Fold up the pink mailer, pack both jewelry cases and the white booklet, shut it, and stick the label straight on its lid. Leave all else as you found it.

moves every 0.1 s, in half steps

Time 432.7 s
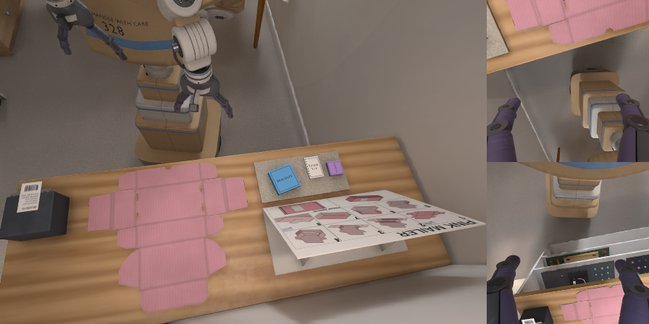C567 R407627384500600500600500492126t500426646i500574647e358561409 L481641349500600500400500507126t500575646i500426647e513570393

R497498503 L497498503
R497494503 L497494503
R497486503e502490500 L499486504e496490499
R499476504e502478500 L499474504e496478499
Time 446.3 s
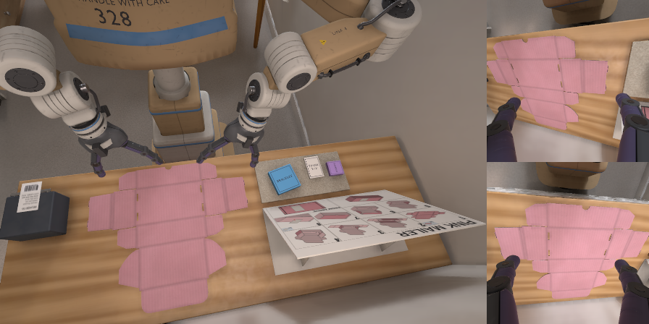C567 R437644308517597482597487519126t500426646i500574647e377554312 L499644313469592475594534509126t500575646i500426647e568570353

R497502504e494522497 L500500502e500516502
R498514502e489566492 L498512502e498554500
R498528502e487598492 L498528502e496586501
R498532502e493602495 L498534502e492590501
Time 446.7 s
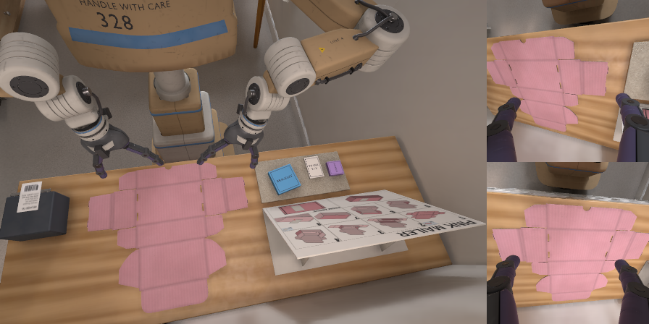C567 R437647308517597483597486520126t500426646i500574647e376566311 L499647313469592475594534509126t500575646i500426647e568580353

R500524502e498578498 L500524502e490574500
Re500538500 Le488548498
hold
hold
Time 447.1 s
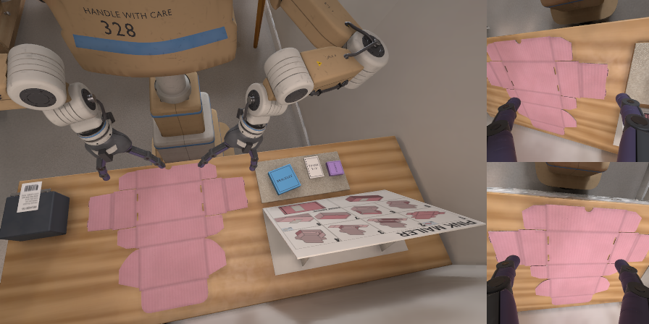C567 R437650308517597482597487520126t500426646i500574647e376576310 L500650313469592475594534509126t500575646i500426647e567591353

hold
hold
R512518486499502504500t500508500i500492500e522494499 L492502474498500502500t500492500i500508500e491492491
R525540469499504508500t500512500i500488500e549486499 L486508445495502503500t500488500i500512500e488480484
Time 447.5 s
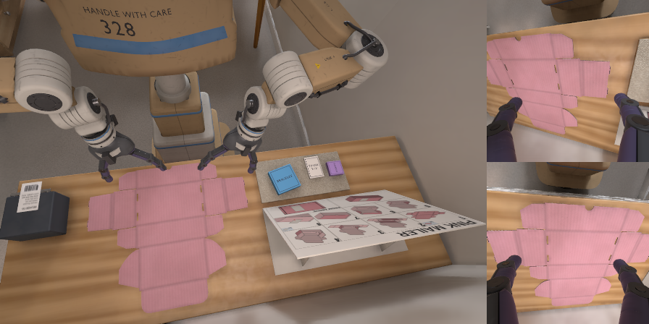C567 R439653306515597482598489519122t500430647i500569647e377575310 L498651310469592475594534508122t500570646i500431647e566590353

R538554453496504512500t500511500i500489500e573484501 L486510421495502505500t500489500i500511500e481482479
R542558448496504514500t500508499i500490499e586494507 L485514411495502507500t500492500i500511500e469498475
R538552449496504514500t500506500i500489500 L486528409493502507500t500494500i500511500
R530540462497502510500t500505500i500489500 L489542415t500495500i500511500
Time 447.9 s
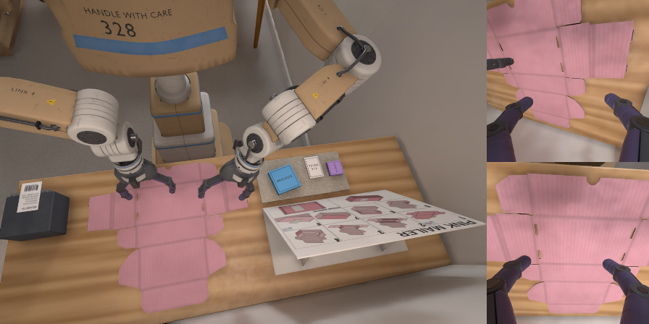C567 R447665295504598481599499516096t500442646i500555647e394574312 L496657291464589473592539505096t500558646i500445647e560589348

R517522480t500506500i500488500 L492548434496500501500t500494500i500511500
R503506494t500507500i500489500 L497542455t500493500i500511500
Rt500508500i500496500 L497524477t500493500i500511500
R497498504498500500500t500508500i500496500 Lt500492500i500511500
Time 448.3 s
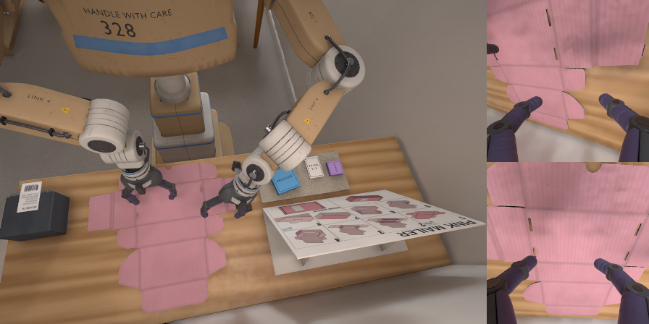C567 R448667293504598480599500516077t500450646i500544647e398576313 L495664282464589472592539505075t500550646i500458647e553593344

Rt500508500 Lt500492500i500512500
Rt500499500i500492499 Lt500492500i500512500
Rt500511499i500476496 Lt500492500i500512500
Rt500502500i500501500 Lt500491500i500512500
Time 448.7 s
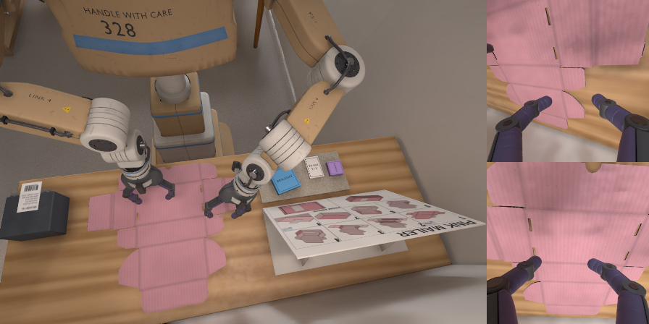C567 R448667294504598479599500516055t500459646i500530645e398576313 L496664282464589472592539505051t500540646i500472647e553593344

Rt500503500i500501501 Lt500488500i500506500
Rt500497500i500512501 Lt500488500i500505500
Rt500499500 Lt500487500
Ri500505500 Lt500496499i500508498
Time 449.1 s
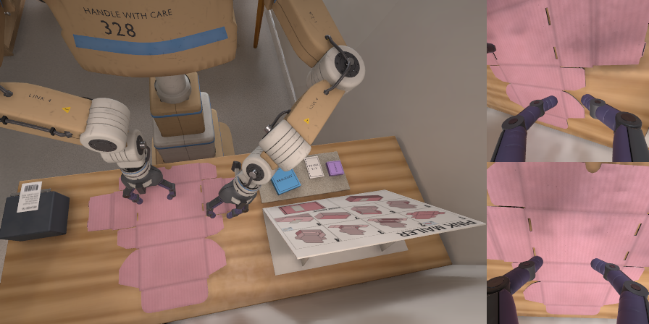C567 R448667294504598479599500516066t500458646i500540646e398576313 L496664282464589472592539505029t500525647i500478647e553593344

R498500502 L497500504t500496500i500501500
R498524502 L498516502t500497500
R498552502 L496534499500500502500t500497500
R498554502 L496540499
